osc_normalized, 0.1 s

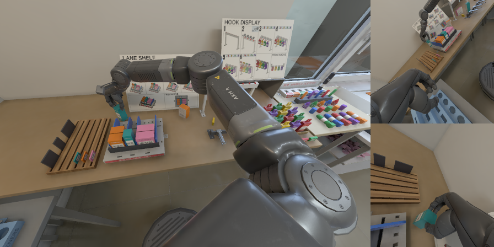R 664 -65 96, 0 1 -100, 87 48 0, 26, tips 15 26 124, 24 67 125, 6 67 125, -10 40 59, -21 40 53. L 306 400 207, 0 -1 -100, -70 71 0, 16, tips 14 -31 124, 24 -62 125, 6 -62 125, -10 -40 66, -22 -39 60. Base. Head -36 45. Camera 87 -46 508, 53 -42 -74, -58 -81 4

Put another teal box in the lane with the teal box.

[-0.029, 0.001, 0.119, 0.000, 0.001, 0.027, 0.76, 0.000, 0.000, 0.000, 0.000, 0.000, 0.000, 0.000, 0.000, 0.000, 0.000, 0.000, 0.000, 0.000, 0.000, 0.000, 0.000, 0.000, 0.000, 0.000, 0.000, 0.000, 0.66, 0.000, 0.000, 0.000, 0.000, 0.000, 0.000, 0.000, 0.000, 0.000, 0.000, 0.000, 0.000, 0.000, 0.000, 0.000, 0.000, 0.000, 0.000, 0.000, 0.000]
